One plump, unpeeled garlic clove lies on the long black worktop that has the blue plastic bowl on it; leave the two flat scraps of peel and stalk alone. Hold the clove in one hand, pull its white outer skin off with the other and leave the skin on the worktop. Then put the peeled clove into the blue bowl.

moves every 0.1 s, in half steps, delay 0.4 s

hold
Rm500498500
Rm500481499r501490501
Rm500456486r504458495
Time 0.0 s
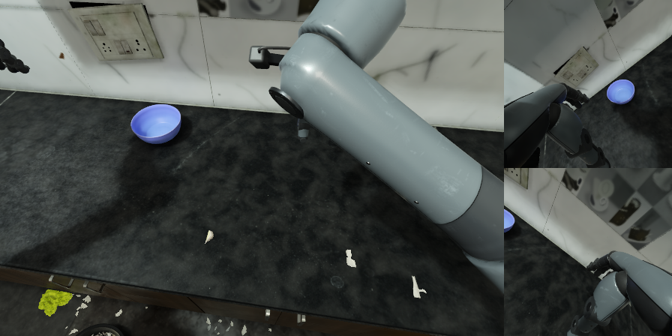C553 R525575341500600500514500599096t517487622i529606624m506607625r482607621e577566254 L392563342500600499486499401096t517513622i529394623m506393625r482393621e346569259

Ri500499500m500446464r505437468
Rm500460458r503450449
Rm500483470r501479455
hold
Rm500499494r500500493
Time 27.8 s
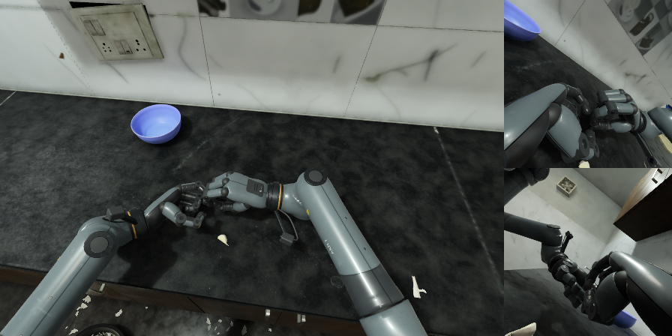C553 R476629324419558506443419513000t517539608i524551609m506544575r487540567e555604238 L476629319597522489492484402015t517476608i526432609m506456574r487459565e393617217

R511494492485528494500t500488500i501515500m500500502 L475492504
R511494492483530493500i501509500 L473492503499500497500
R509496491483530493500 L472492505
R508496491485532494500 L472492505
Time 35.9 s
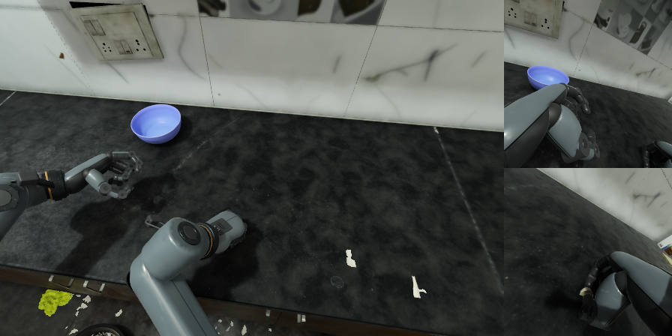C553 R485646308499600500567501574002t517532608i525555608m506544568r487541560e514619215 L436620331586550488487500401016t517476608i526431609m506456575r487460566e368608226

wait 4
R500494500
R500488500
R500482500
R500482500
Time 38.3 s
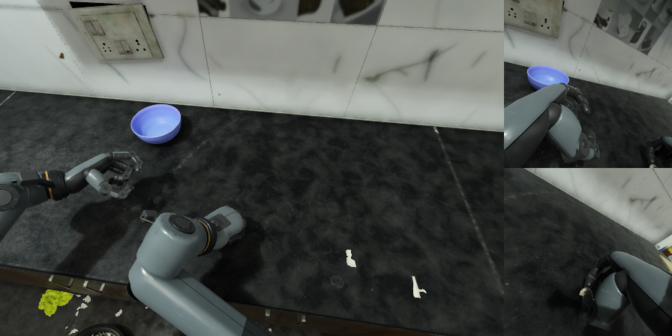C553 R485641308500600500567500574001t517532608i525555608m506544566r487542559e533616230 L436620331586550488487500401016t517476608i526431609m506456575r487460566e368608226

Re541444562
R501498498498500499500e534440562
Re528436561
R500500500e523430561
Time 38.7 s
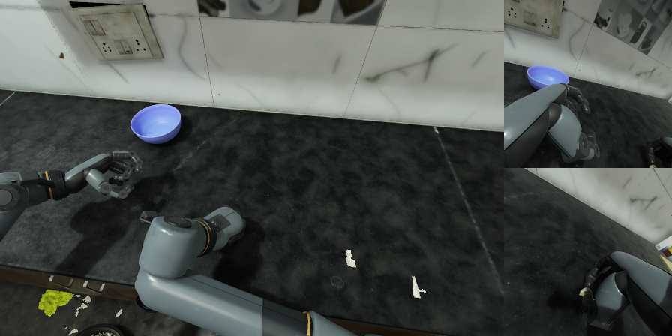C553 R485641308500600500567500574001t517532608i525555608m506544566r487542559e545607244 L436620331586550488487500401016t517476608i526431609m506456575r487460566e368608226

Re518428558
R499498502498504503500e509452537 L505500498498500499500
R500496504495508509500e505482512 L511498497496500500500
R499494506493512512500 L516498495494500499500
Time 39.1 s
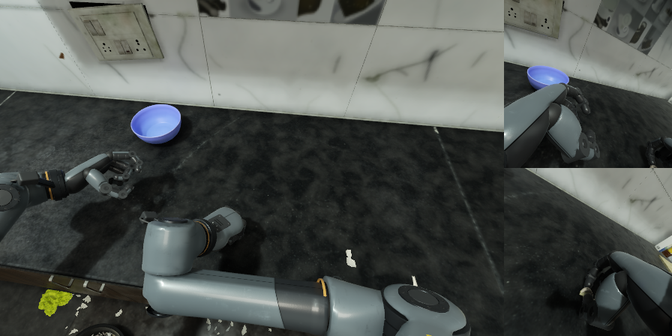C553 R485641308500600500567500574002t517532608i525556609m506545565r487543558e553594257 L436620331586550488487500401016t517476608i526431609m506456575r487460566e368608226

R500492509491518516500 L522498494494500499500
R499494511491520516500 L526498494491500500500
R499494511491518516500 L526498494491500500500
R499494511493520517500 L524498495491500500500
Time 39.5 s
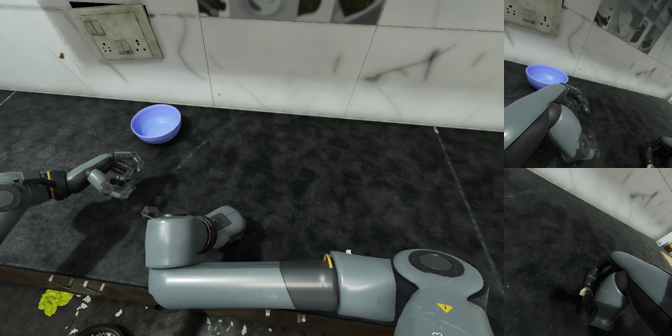C553 R485641309496600499570504571002t517532608i525556609m506545565r487543558e555584266 L437619331586549487487498401016t517476608i526431609m506456575r487460566e368608226

R499492511493520517500 L524498495491500500500
R497494510493520517500 L526500494492500498500
R499494511493520517500 L526500494494500499500
R499494511491520516500e501504494 L525502493493500501500
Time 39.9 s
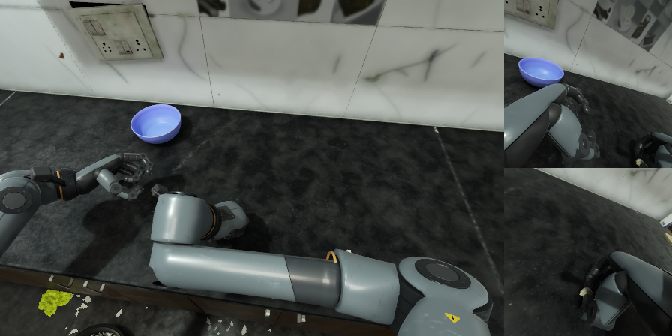C553 R484639311483598494578518560002t517532608i525556609m506545565r487543558e556586264 L443619329586548484487492401016t517476608i526431609m506456575r487460566e370609228

R497494510491518516500e503502495 L524502495491500500500
R497494510493518517500 L525502496494500499500
R500496509493520517500 L525504496494500499500
R500496509493520517500 L525504496494500499500
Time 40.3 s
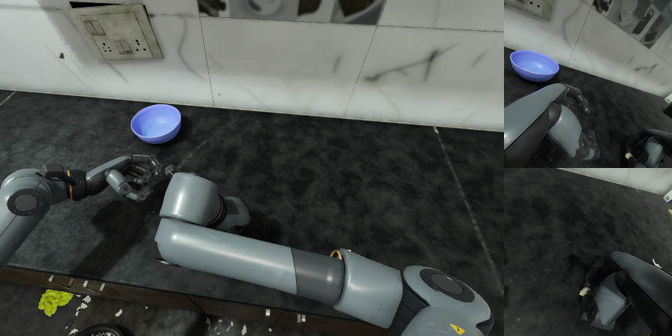C553 R483638313469595492583531546002t517532608i525556609m506545565r487543558e556589261 L448619328587546481486486402016t517476608i526431609m506456575r487460566e371610229

R499496511492520518500 L525506493496500500500
R497498510492520518500 L524508495496500500500
R498498508491520516500 L524508495
R498498508491520516500 L523510497498500499500
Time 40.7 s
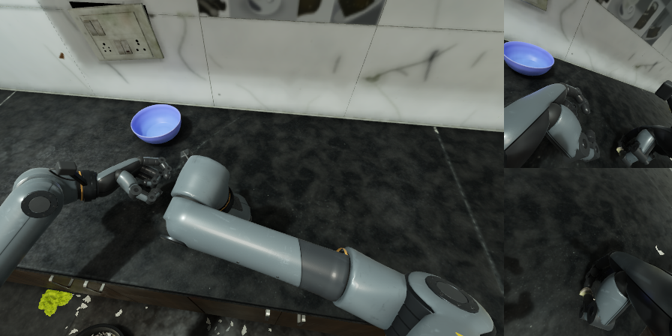C553 R482637315456590492584544531002t517532608i525556609m506545565r487543558e556590260 L454620327587544479486481403016t517476608i526431609m506456575r487460566e373611231

R500498509493520517500 L523512497
R498498508493518517500 L523512497
R498500508493518517500 L523514497
R497500510493520517500 L521514496
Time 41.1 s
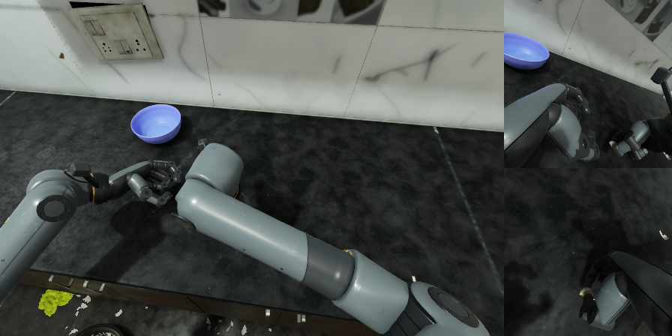C553 R481636317444583494581556515002t517532608i525556609m506545565r487543558e556593257 L459621326587544478486478403016t517476608i526431609m506456575r487460566e376612231

R497500510491520516500 L520514497
R498498508491520516500 L520516497
R498500508493520517500 L520516497
R498500508492520518500 L520516497
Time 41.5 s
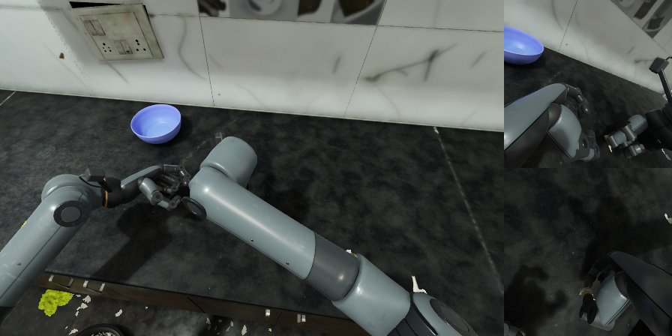C553 R480636319433574499574567500002t517532608i525556609m506545565r487543558e555595255 L464624325587543478486478403016t517476608i526431609m506456575r487460566e379613231

R498500508493520517500 L520516497
R499500506495516513500e490516485 L515514497502500501500
R498500503495510509500 L510510499
R499500502
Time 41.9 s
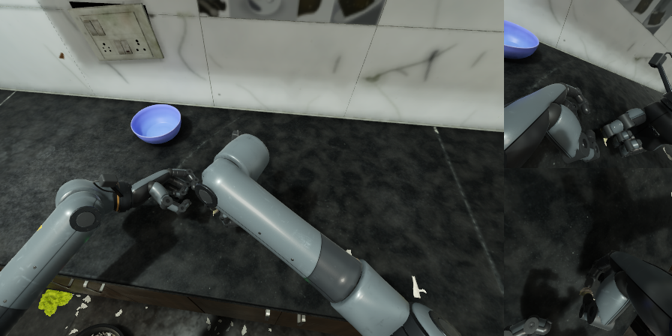C553 R479635322425565505564575485002t517532608i525556609m506545565r487543558e554598252 L468628325587543478486478403016t517476608i526431609m506456575r487460566e381614231

R500500500499502502500
R500500500 L500500500
hold
hold
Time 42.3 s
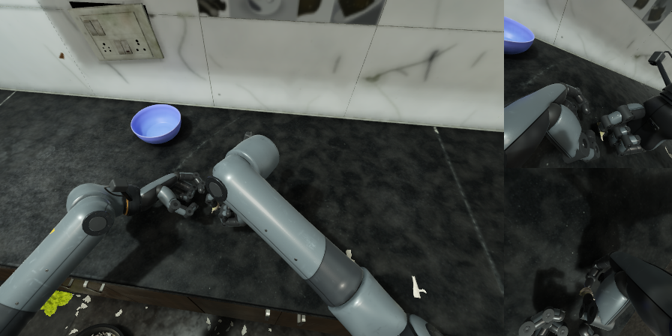C553 R479635323420559511555580476002t517532608i525556609m506545565r487543558e552601249 L471630324587544478486478403016t517476608i526431609m506456575r487460566e383615231

L504502497499500497500
L509506496498500495500
L514508496498500492500
L516510495497498489500
L516510495497498489500
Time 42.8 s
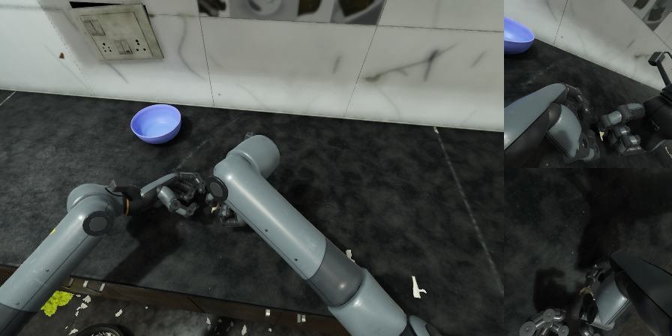C553 R479635323420558511555580475002t517532608i525556609m506545565r487543558e552601249 L471630324587544478486479403016t517476608i526431609m506456575r487460566e384615231

L515510494497498489500
L512506495498500492500
L509504496498500495500
hold
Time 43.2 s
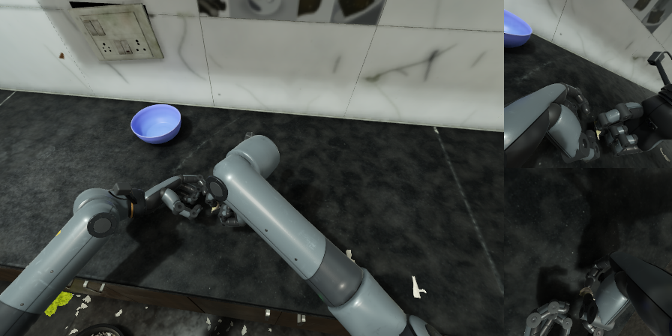C553 R479635323420559511555580475002t517532608i525556609m506545565r487543558e552601249 L474632324590538478485478404016t517476608i526431609m506456575r487460566e385616230

hold
hold
L501500498503496499500
L504500497503492499500
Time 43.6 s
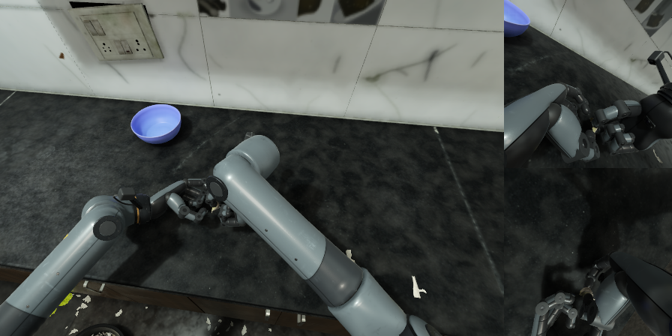C553 R479635323420559511555580475002t517532608i525556609m506545565r487543558e552601249 L477633323592532478485477404016t517476608i526431609m506456575r487460566e387616229

L505502496503492499500
L504502497503492499500
hold
hold
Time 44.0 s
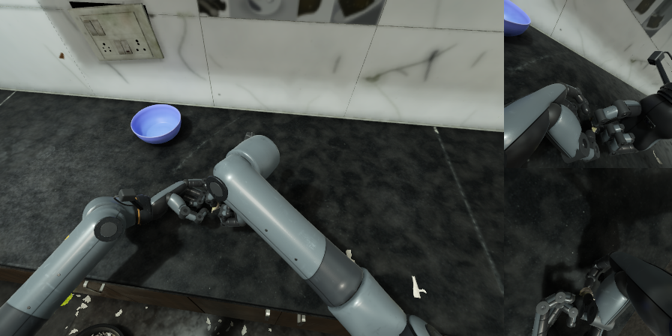C553 R479635323420559511555580475002t517532608i525556609m506545565r487543558e552601249 L477633323593532479486478404016t517476608i526431609m506456575r487460566e387616228

hold
L503500499
hold
hold
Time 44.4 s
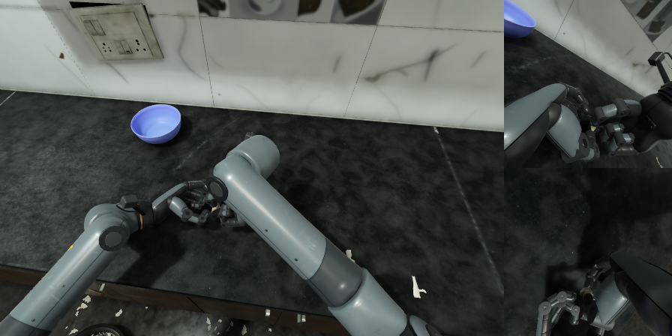C553 R479635323420559511555580475002t517532608i525556609m506545565r487543558e552601249 L478633322594532484491479403016t517476608i526431609m506456575r487460566e390617225

hold
hold
L503500499
hold
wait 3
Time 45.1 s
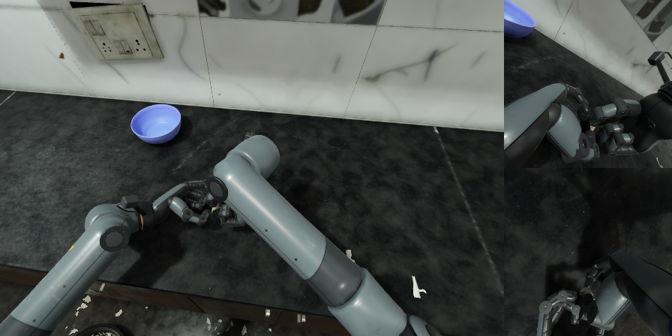C553 R479635323420559511555580475002t517532608i525556609m506545565r487543558e552601249 L478633322594531484491479403016t517476608i526431609m506456575r487460566e390617225

L500502500
hold
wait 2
L501498498502496501500
L501498498502492501500
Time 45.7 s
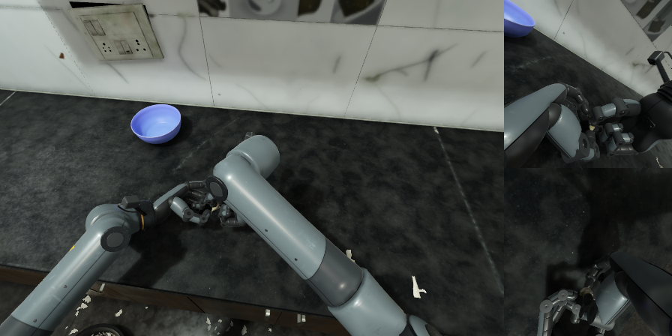C553 R479635323420559511555580475002t517532608i525556609m506545565r487543558e552601249 L478634322594531484491479403016t517476608i526431609m506456575r487460566e390617225

L499500497503490499500
L499500497504492500500
hold
L500500500500498500500
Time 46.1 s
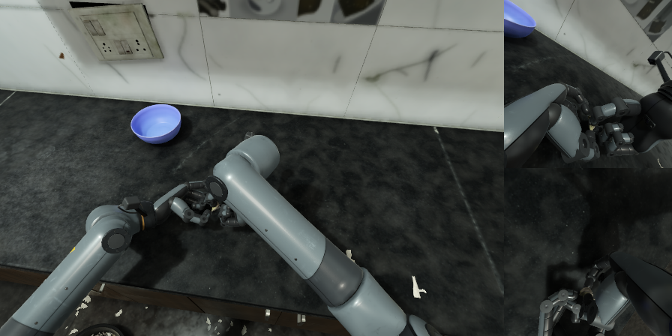C553 R479635323420559511555580475002t517532608i525556609m506545565r487543558e552601249 L478633322594532486493480402016t517476608i526431609m506456575r487460566e391617224

hold
hold
Lt500497500i500503500
L502502501t500492500i499508500
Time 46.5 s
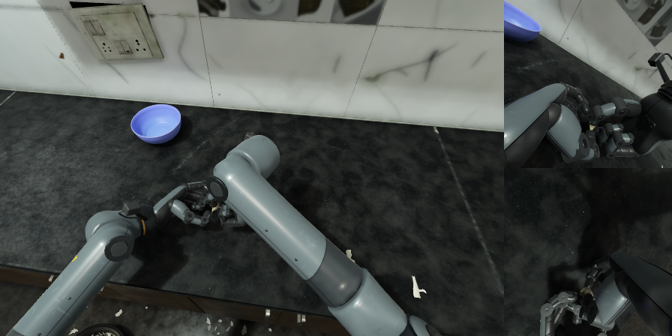C553 R479635323420559511555580475002t517532608i525556609m506545565r487543558e552601249 L478633322594532491497482402016t517476608i526431609m506456575r487460566e393618220

Lt500496500i500501500
Lt500498499i500502499m500500499r500500499
Lt501497498i500502498m500500497r500500497
hold
Li500503499m500500497r500500497
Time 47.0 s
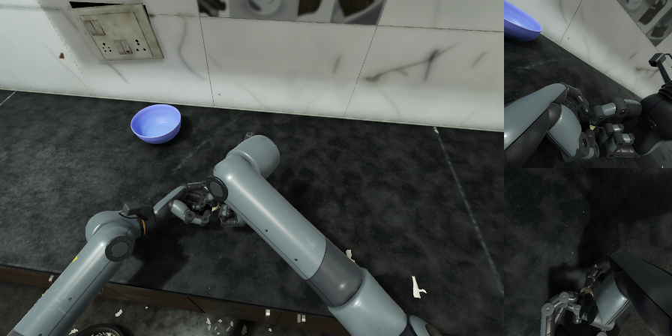C553 R479635323420559511555580475002t517532608i525556609m506545565r487543558e552601249 L478634322594532492498481402012t517474608i526435609m506456575r487460566e394618220

Lt501496499i500504499m500500497r500500497
Lt500496499m500500497
Lm500500497r500500497
Lm500500497
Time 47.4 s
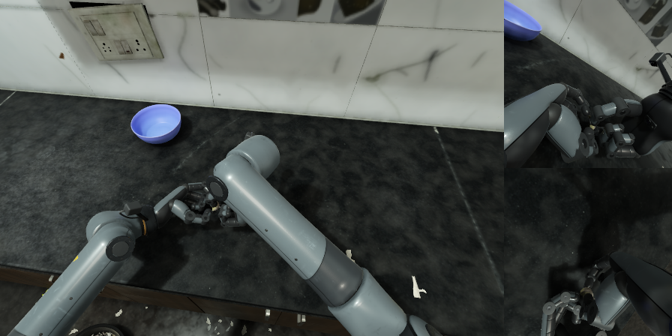C553 R479635323420559511555580475002t517532608i525556609m506545565r487543558e552601249 L478634322594532492498481402010t517472607i526435608m506456572r487460563e394618220

Lm500500497r500499497
hold
Lm500500497
Lm500499498r500499499
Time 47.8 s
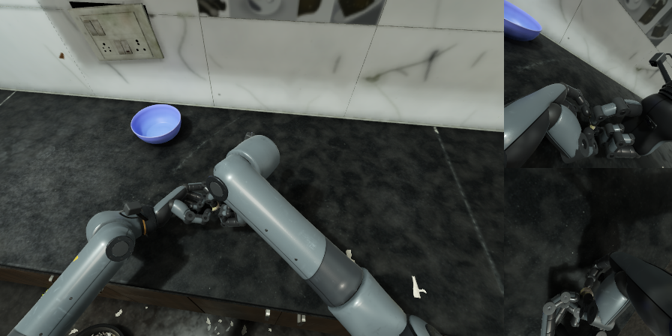C553 R479635323420559511555580475002t517532608i525556609m506545565r487543558e552601249 L478634322594532492498481402009t517472607i526436608m506456568r487460560e394618220

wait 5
Rt501502499i500499500
Rt501500500i500499500
Rt500499500i500501500
Rt500498500i500502500
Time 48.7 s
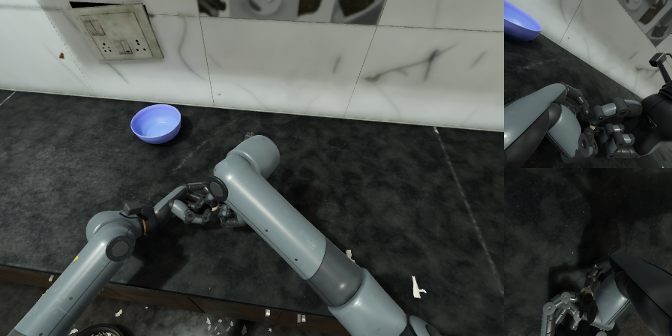C553 R479635323420559511555580475002t517532608i525556609m506545565r487543558e552601249 L478634322594532492498481402010t517472607i526436608m506455564r487458557e394618220

Rt500497500i500502500
Rt500497500i500503500
Rt500497500i501507500m500499504r500499503
Rt500499500m500500506r500499505
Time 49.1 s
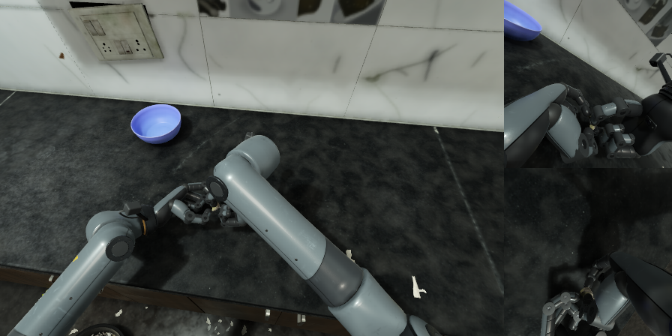C553 R479635323420559511555580475003t517531608i525557609m506545565r487543558e552601249 L478634322594532492498481402010t517472607i526436608m506455564r487458557e394618220

Ri500503500m500500506r500499505
Rm500500505r500499505
Rm500499504r500499504
hold
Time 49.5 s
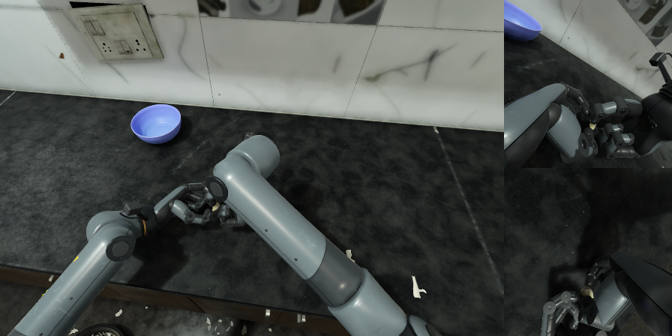C553 R479635323420558511555580475009t517528608i525563609m506544567r487542560e552601249 L478634322594532492498481402010t517472607i526436608m506455564r487458557e394618220

hold
hold
R503498499
R507496499501500503500
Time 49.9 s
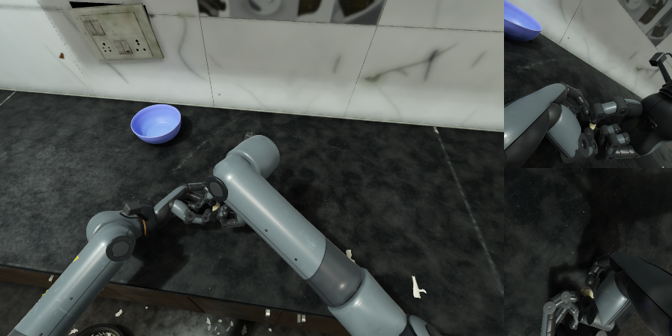C553 R479635323420559511555580475009t517528608i526564609m506543574r487540566e552601249 L478634322594532492498481402010t517472607i526436608m506455564r487458557e394618220

R512494500501500510500
R513494498502500517500 L500498500501500498500
R513492498501500523500 L501494498500500496500
R515490497501500526500 L500492500499500493500
R514486499502500524500 L500490500498500492500
R513484498501500523500 L500488500499500490500
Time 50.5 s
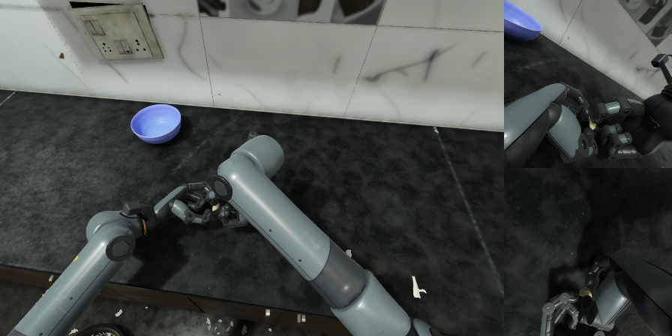C553 R480634323418556511552582475009t517528608i526564609m506543575r487540566e553601247 L478634322594532492498481402010t517472607i526436608m506455564r487458557e394618220

R512484500501500523500 L500486500500500488500
R510486499502500522500 L500484500498500487500t502495499i500504498r500499499
R505486498502500522500 L500484500498500487500
R503488499499500522500 L500486500500500488500
